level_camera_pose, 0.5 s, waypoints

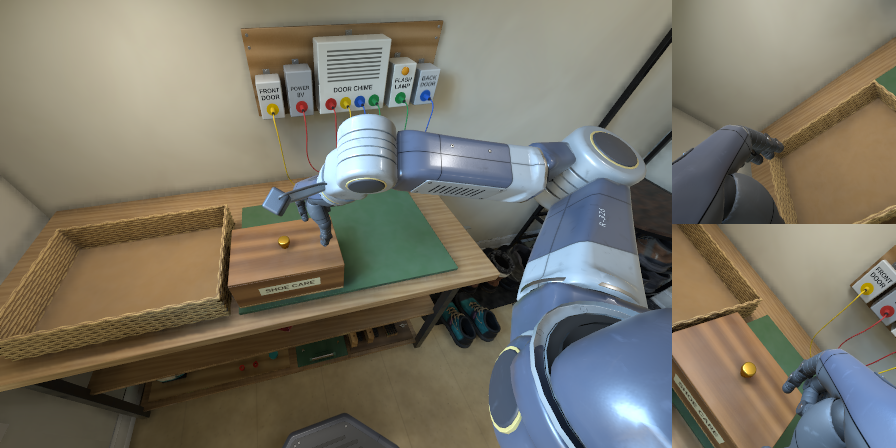R -41 359 336, 0 100 0, -55 0 84, 39, tips 15 10 124, 15 84 125, 7 43 74, -10 40 66, -21 39 59. L -497 227 225, 0 100 0, 29 0 -96, 96, tips 15 12 123, 21 -106 124, 4 -106 125, -13 -107 122, -28 -104 102. Base. Head -17 46. Camera 601, 0 72 69, 100 0 0
R490590334500600500445500584039t500500500i500500500m500500500r500500500l500500500 L376557306500600500529500404096t500500500i500500500m500500500r500500500l500500500 B500500500 E500500

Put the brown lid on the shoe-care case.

done
